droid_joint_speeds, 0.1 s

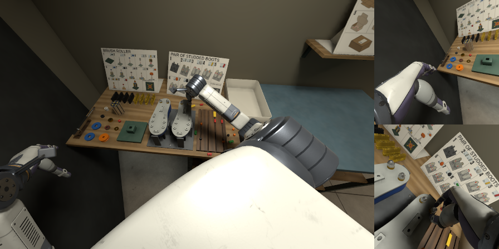R joints 12 41 -5 108 18 -86 43, 530 -413 132, -2 -1 -100, 86 -51 -1, 12, tips 15 28 124, 15 66 126, 6 44 70, -10 40 62, -22 39 55. L joints 18 18 -10 135 12 -102 28, 496 197 254, 18 -9 -98, -98 -8 -18, 96, tips 15 12 123, 21 -106 124, 4 -106 125, -13 -107 122, -28 -104 102. Torso joints 820. Base. Head -40 54. Camera 105 -47 673, 45 -37 -81, -64 -77 0

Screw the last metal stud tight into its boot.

[-0.17, 0.59, 0.07, -0.33, 1.73, 0.97, -2.11, 0.88, 0.000, 0.000, 0.000, 0.000, 0.000, 0.000, 0.001, -0.011, 0.008, 0.000, 0.000, 0.000, 0.000, 0.000, 0.000, 0.00, 0.00, -0.01, 0.02, -0.01, -0.02, 0.01, 0.00, 0.000, 0.000, 0.000, 0.000, 0.000, 0.000, 0.000, 0.000, 0.000, 0.000, 0.000, 0.000, 0.000, 0.000, 0.000, 0.000, 0.000, 0.000, 0.00, 0.00, 0.00]
